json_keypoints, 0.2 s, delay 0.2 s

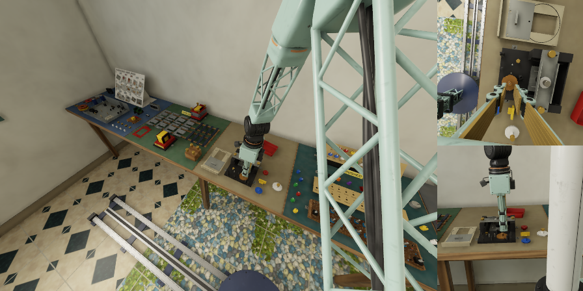R 547 335 72, 1 -2 -100, 100 0 1, 23. Camera 50 249 782, 61 33 -72, 48 -88 0
{"arm": {"points": [546.2, 336.8, 191.8, 525.8, 334.9, 71.7, 568.6, 334.8, 72.0]}}

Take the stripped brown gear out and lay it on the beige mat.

{"arm": {"points": [544.8, 345.2, 164.8, 523.9, 345.3, 44.7, 566.6, 345.1, 44.9]}}
